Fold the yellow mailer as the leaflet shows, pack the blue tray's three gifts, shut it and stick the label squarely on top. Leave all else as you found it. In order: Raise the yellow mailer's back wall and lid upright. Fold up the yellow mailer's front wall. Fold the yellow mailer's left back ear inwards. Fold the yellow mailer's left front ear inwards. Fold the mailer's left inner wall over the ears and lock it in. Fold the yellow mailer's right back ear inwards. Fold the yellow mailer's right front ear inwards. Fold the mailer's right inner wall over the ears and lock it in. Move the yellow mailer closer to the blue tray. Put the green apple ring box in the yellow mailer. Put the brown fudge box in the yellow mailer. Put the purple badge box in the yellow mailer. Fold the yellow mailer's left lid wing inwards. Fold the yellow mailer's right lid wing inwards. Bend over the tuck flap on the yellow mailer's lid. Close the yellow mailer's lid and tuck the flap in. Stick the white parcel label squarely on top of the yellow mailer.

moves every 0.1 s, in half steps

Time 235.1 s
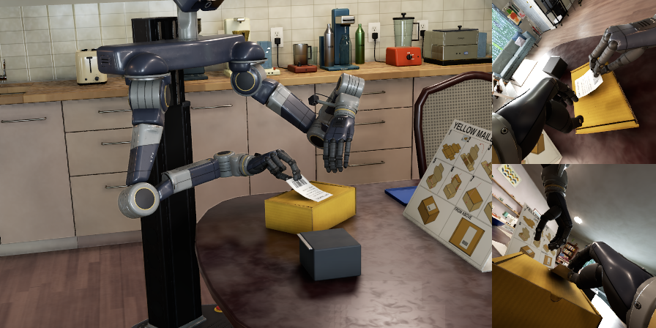C514 R532625703567554448542416466000t515542623i523554625m507554624r490543556l478542551e425633691 L560619709499600500541501591031t515476624i521430626m504430626r487430621l473427610e563611794

hold
hold
R498498501 L474508467510512495500
L453520434517524490500
L453526434517524490500
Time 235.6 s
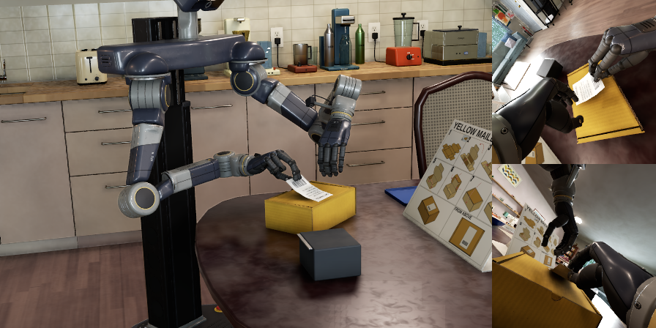C514 R532626704567554448542416467000t515542623i523554625m507554624r490543556l478542551e425633691 L555621703502600506549493587031t515476624i521430626m504430626r487430621l473427610e563607785

L463526454510518493500e500474450
L479526479506510495500
L492528498
L494532505
L494530505
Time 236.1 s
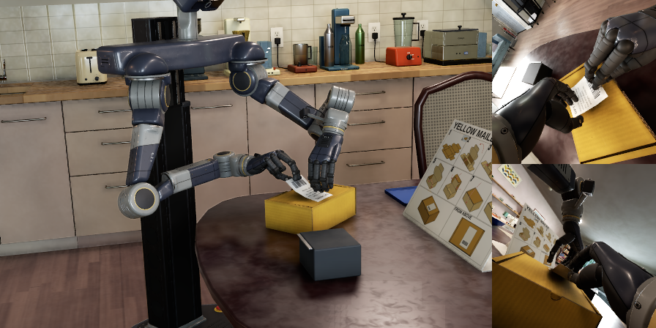C514 R532626703567554448542416466000t515542623i523554625m507554624r490543556l478542551e425633691 L550628697507599512555486582031t515476624i521430626m504430626r487430621l473427610e562606780

L494522505
L497512503
Li500499500
Li500498500m500499500
hold
hold
